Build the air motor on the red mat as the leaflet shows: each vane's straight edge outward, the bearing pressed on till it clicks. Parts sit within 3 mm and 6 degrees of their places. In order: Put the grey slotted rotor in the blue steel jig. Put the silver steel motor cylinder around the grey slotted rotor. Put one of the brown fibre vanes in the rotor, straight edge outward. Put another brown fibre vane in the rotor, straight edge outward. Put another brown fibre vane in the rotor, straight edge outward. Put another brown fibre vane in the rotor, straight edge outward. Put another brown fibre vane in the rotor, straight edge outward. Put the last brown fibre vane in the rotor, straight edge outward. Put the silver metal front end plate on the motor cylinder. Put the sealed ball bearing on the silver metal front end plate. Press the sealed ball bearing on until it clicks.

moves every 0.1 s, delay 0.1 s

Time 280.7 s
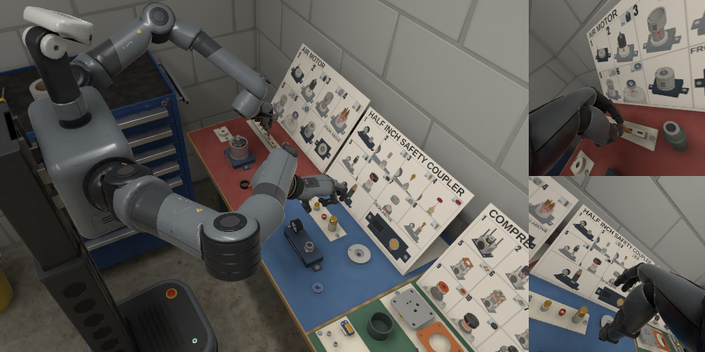C546 R541719434533594509591466524078t517499623i528594625m506594625r487540567e486643345 L498737535507600507485508401000t518457622i524443622m506456575r487460567e423638533

L483478490497459502500e512501488
L483487491498458502500
L484493491499458503500
L484496491499458503500
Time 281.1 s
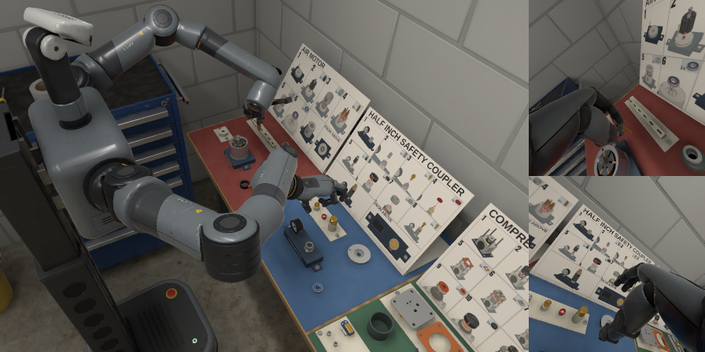C546 R541719434533594509591466524078t517499623i528594625m506594625r487540567e486643345 L491730531499600506545506411000t518457622i524443622m506456575r487460567e428640528

L483498491500459502500
L483498491502459502500
L483500491502460503500
L484502492502463503500e505510496
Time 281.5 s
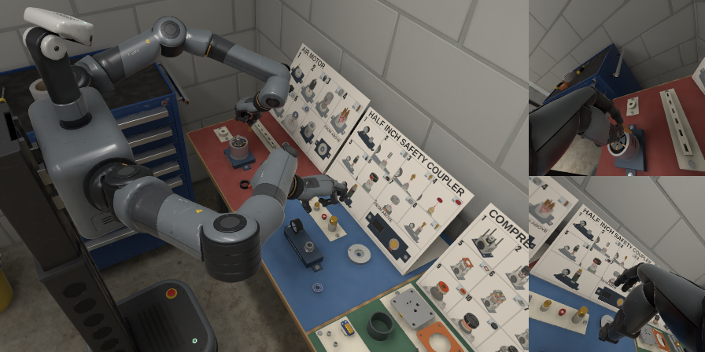C546 R541719434533594509591466524078t517499623i528594625m506594625r487540567e486643345 L484728527491599505587510453000t518457622i524443622m506456575r487460567e432648527

L488505494502471502500
L492506496502479501500
L495508497501487501500
L498506499501494500500
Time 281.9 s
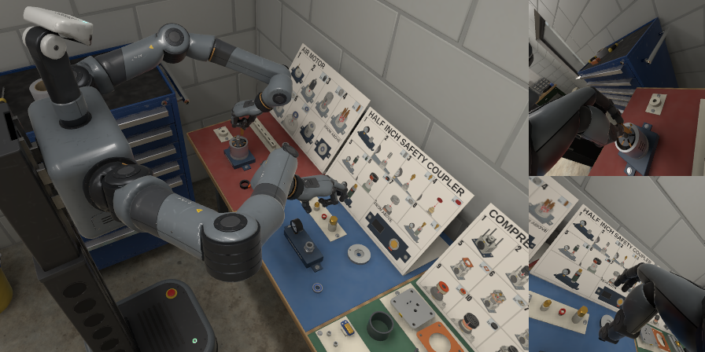C546 R541719434533594509591466524078t517499623i528594625m506594625r487540567e486643345 L480731525486599505598514485000t518457622i524443622m506456575r487460567e433651526

L499503500
L499501500500500500500
hold
hold
hold
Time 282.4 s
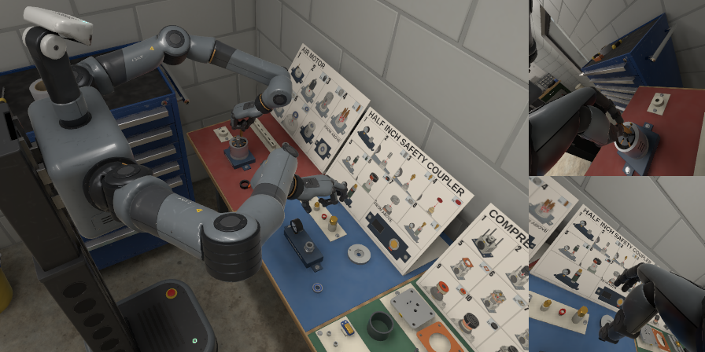C546 R541719434533594509591466524078t517499623i528594625m506594625r487540567e486643345 L479732525487599505598514486000t518457622i524443622m506456575r487460567e433652527

L500501500
L499502500499500500500
L499504501498499499500
L499505501498499499500
L499505500
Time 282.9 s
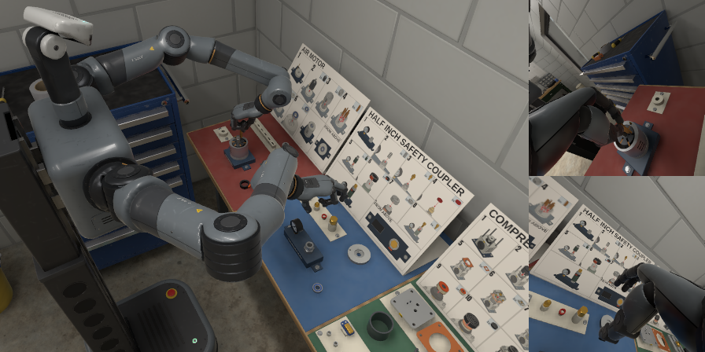C546 R541719434533594509591466524078t517499623i528594625m506594625r487540567e486643345 L479733525487599503598513487000t518457622i524443622m506456575r487460567e432653527

L499503500499500499500
hold
L500500500
hold
hold
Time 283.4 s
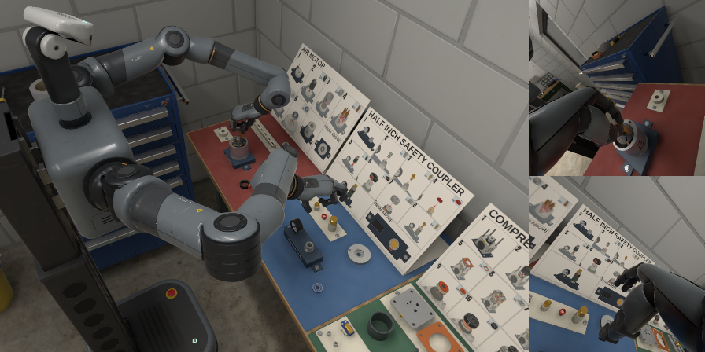C546 R541719434533594509591466524078t517499623i528594625m506594625r487540567e486643345 L479734525488599502598512487000t518457622i524443622m506456575r487460567e432653528

hold
L500501500
hold
L499502500
L500503500
L500503500
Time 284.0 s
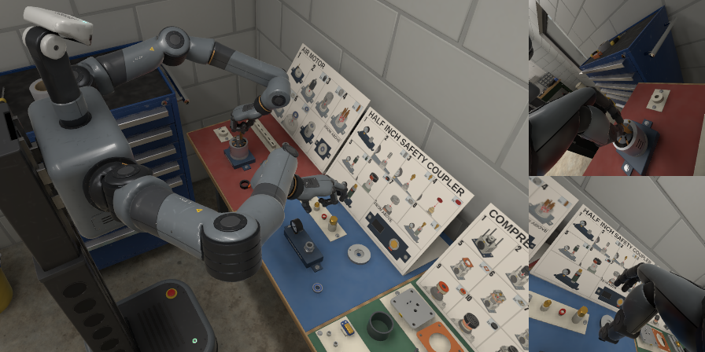C546 R541719434533594509591466524078t517499623i528594625m506594625r487540567e486643345 L479735525488599502598512487000t518457622i524443622m506456575r487460567e432654528

L500502500
hold
hold
hold
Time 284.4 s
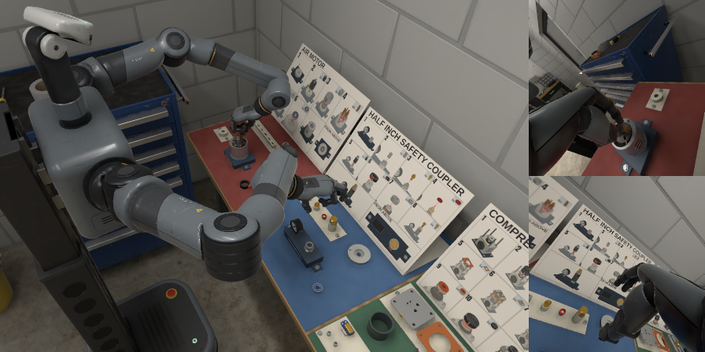C546 R541719434533594509591466524078t517499623i528594625m506594625r487540567e486643345 L479736525488599502598512487000t518457622i524443622m506456575r487460567e432654528

L500502500
L500505500
L500508500
L500509500
L500508500
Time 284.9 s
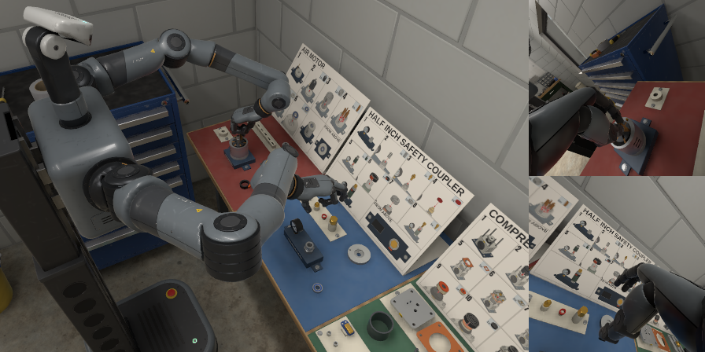C546 R541719434533594509591466524078t517499623i528594625m506594625r487540567e486643345 L479738525488599502598512487000t518457622i524443622m506456575r487460567e433656527

L500505500
L500503500
hold
hold
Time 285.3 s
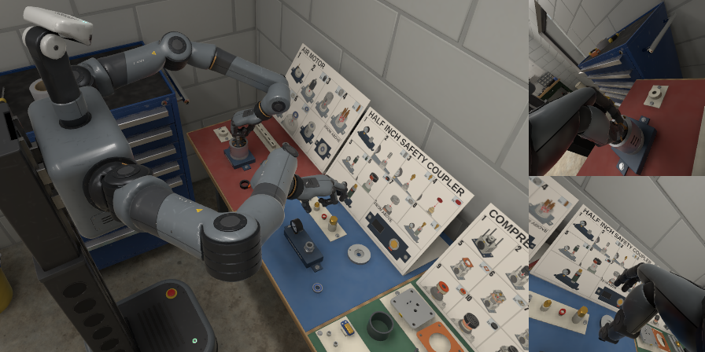C546 R541719434533594509591466524078t517499623i528594625m506594625r487540567e486643345 L479740525488599502598512487000t518456622i524443623m506456575r487460567e433657527

hold
L499500501500495500500
L499500501500491500500
L499499502499486500500
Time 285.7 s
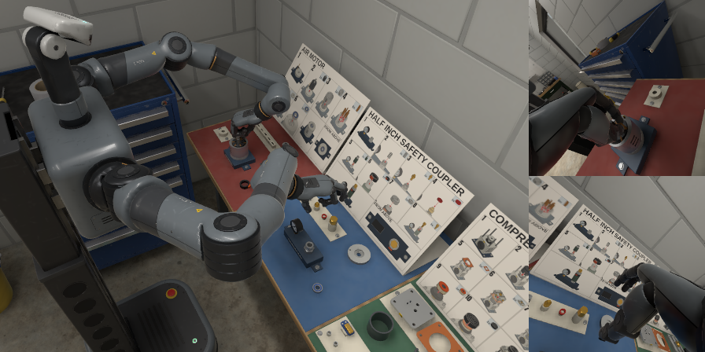C546 R541719434533594509591466524078t517499623i528594625m506594625r487540567e486643345 L479740525488599501599512492000t518456622i524443623m506456575r487460567e433658527

L498499502499483500500
L497499503500481500500
L497500503500480499500
L497500502500480499500
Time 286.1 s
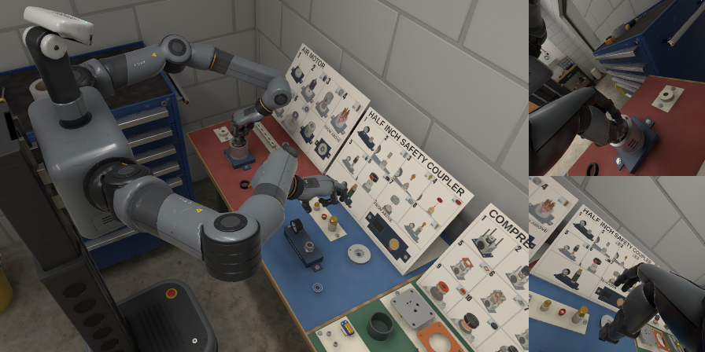C546 R541719434533594509591466524078t517499623i528594625m506594625r487540567e486643345 L478740526488599498598513517000t517456622i524443623m506456575r487460567e431661530

L497500502500481500500
L497499502500481500500
L496500501500481499500
L496500501499480499500
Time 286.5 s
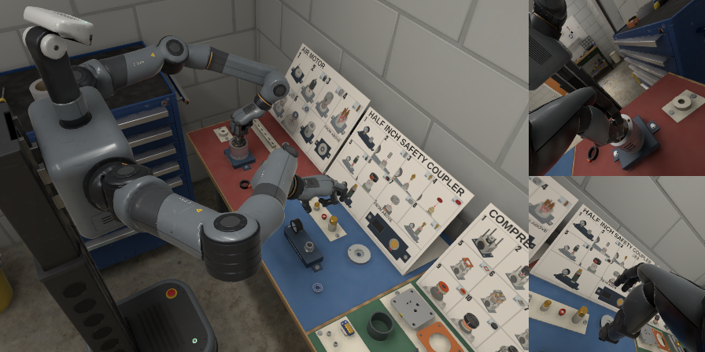C546 R541719434533594509591466524078t517499623i528594625m506594625r487540567e486643345 L478740527489599495589512545000t517456622i524443623m506456575r487460567e427663534

L497499501499480499500
L496500501500481500500
L497500500500482500500e487496510
L497500500499485499500
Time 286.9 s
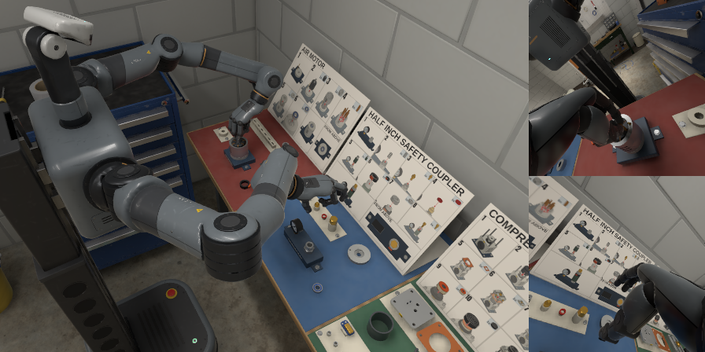C546 R541719434533594509591466524078t517499623i528594625m506594625r487540567e486643345 L477739527491599492572512568000t517456622i524443622m506456575r487460567e421663539

L498499500499489499500
L498499499500494500500
L499500500
hold
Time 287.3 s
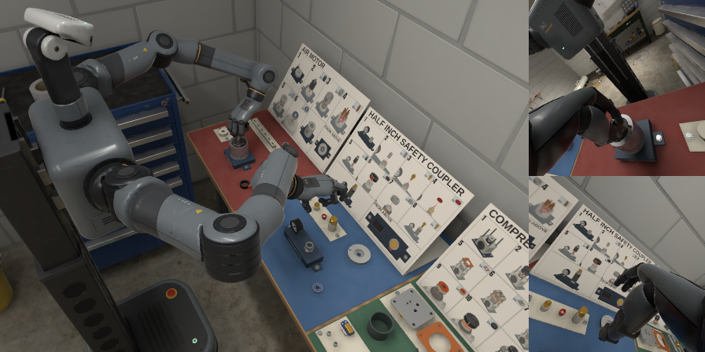C546 R541719435533594509591466524078t517499623i528594625m506594625r487540567e486643345 L476739527492599491562512578000t517456622i524443622m506456575r487460567e419663541

hold
hold
hold
L499500499500497500500
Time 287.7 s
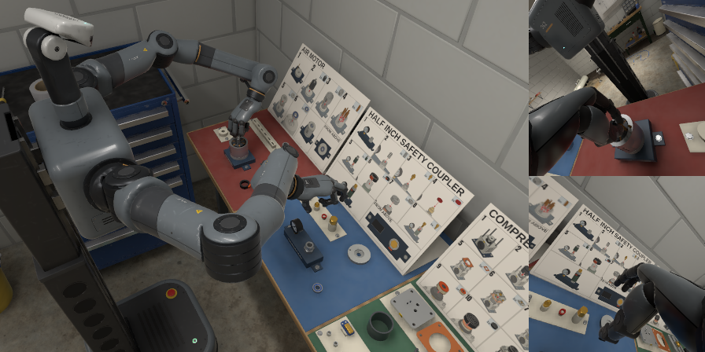C546 R541719434533594509591466524078t517499623i528594625m506594625r487540567e486643345 L476739527492599491562512578000t517456622i524443622m506456575r487460567e419663541

L498500499500493500500
L497500499499490499500
L497500500499488499500
L497500500500489500500
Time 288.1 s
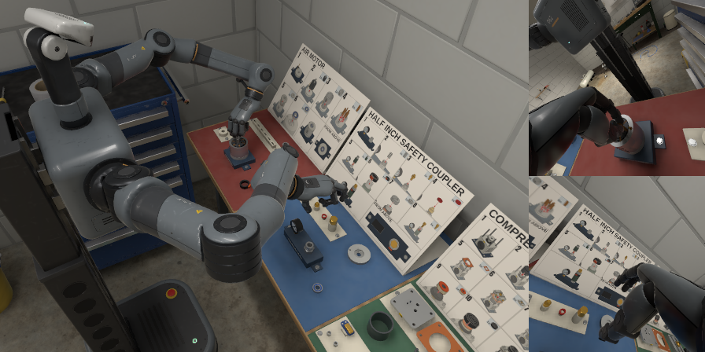C546 R541719434533594509591466524078t517499623i528594625m506594625r487540567e486643345 L476739527494599489551512585000t517456622i524443622m506456575r487460567e415663543

L498500500500492500500
Lt503494498
Lt505492497
L499500499500499500500t506492497
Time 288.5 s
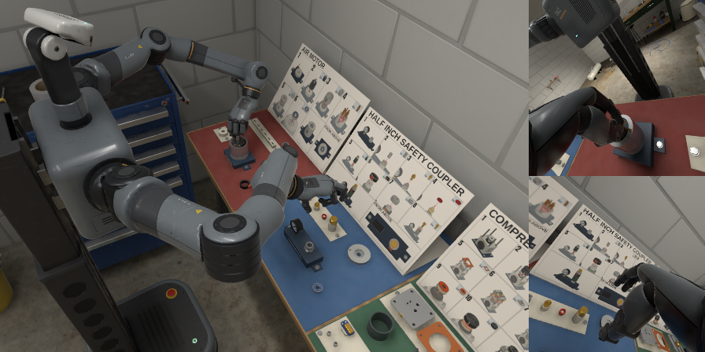C546 R541719434533594509591466524078t517499623i528594625m506594625r487540567e486643345 L475739527495599489545512589000t517457622i524443622m506456575r487460567e413662545

hold
Lt506491497
hold
hold
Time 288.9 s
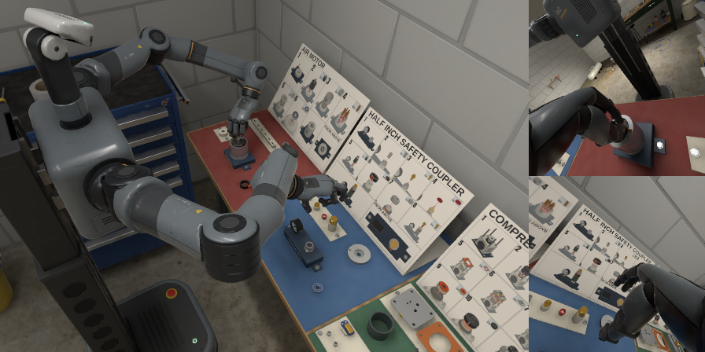C546 R541719434533594509591466524078t517499623i528594625m506594625r487540567e486643345 L475739527495599489544512589000t519457622i524443623m506456575r487460567e413662545

hold
hold
L500500500500501500500
L500500500500502500500
L500500500500503500500
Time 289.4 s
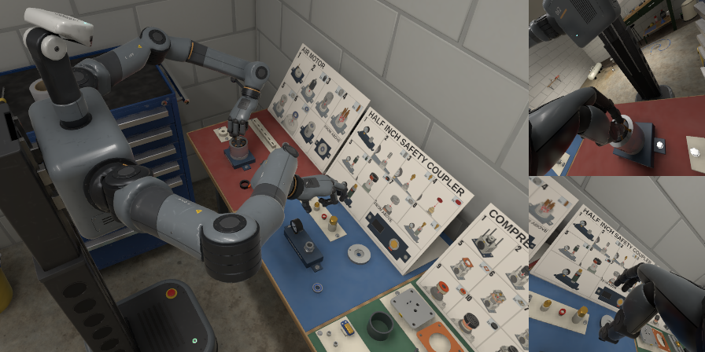C546 R541719434533594509591466524078t517499623i528594625m506594625r487540567e486643345 L475739527494599489545512589000t519456622i525442623m506456575r487460567e413662545

L501500500500504500500
L501500500500505500500
L500499500500505500500
L500499500500504500500
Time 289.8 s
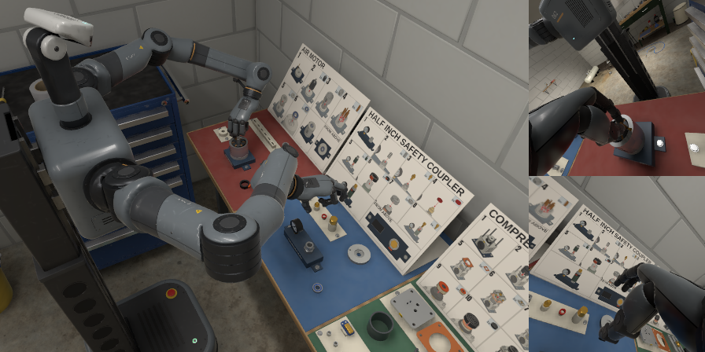C546 R541719434533594509591466524078t517499623i528594625m506594625r487540567e486643345 L475739527494599489550513585000t520456622i525442623m506456575r487460567e415663543

L501500500500504500500
L501500500500503500500
L501500500501502500500
hold
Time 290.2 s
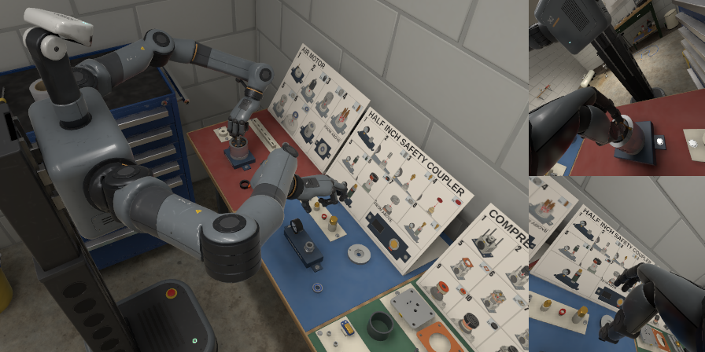C546 R541719434533594509591466524078t517499623i528594625m506594625r487540567e486643345 L476739527493599489555512583000t520456622i525442623m506456575r487460567e416663543

L500500500500501500500
hold
hold
L500500499500501500500
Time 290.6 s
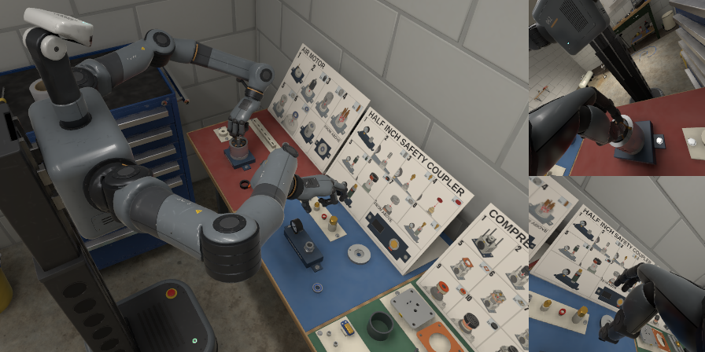C546 R541719434533594509591466524078t517499623i528594625m506594625r487540567e486643345 L476739527493599490556512582000t520456622i525442623m506456575r487460567e417663542

L500500499500502500500
L501500500500503500500
L501500500500504500500
L501500500500504500500
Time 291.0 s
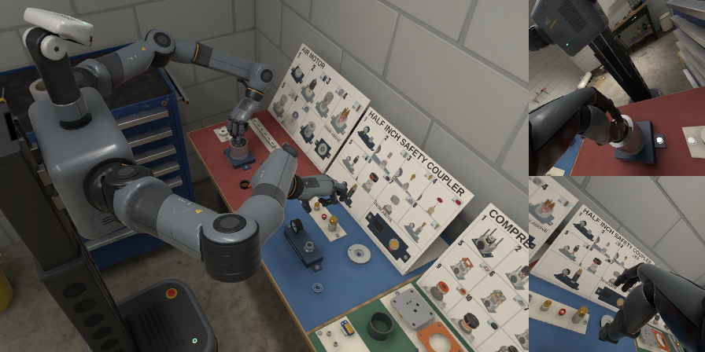C546 R541719434533594509591466524078t517499623i528594625m506594625r487540567e486643345 L476739527493599490559512580000t520456622i525442623m506456575r487460567e418663542

L501500500500504500500
L501500500500504500500
L501500500500503500500
hold
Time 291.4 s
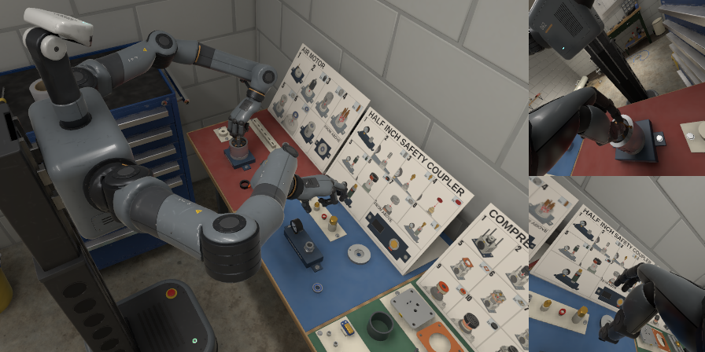C546 R541719434533594509591466524078t517499623i528594625m506594625r487540567e486643345 L476739527492599490563512576000t520456622i525441623m506456575r487460567e419663541

hold
hold
L500500500500501500500
L500500500500503500500
L501500501500504501500
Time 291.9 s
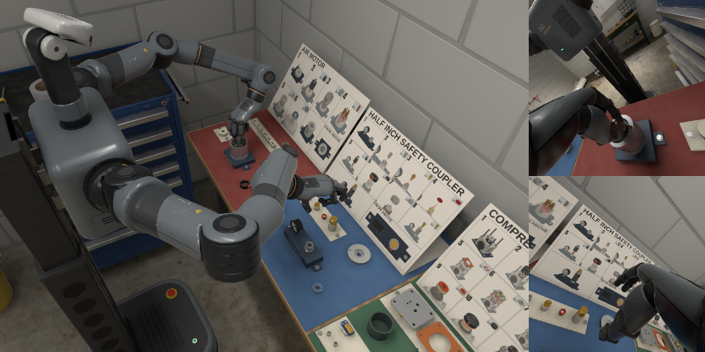C546 R541719434533594509591466524078t517499623i528594625m506594625r487540567e486643345 L476739527492599490565512575000t520456622i525441623m506456575r487460567e420663540

L501500501501504501500
L501500500501504500500
L501500500500503500500
hold
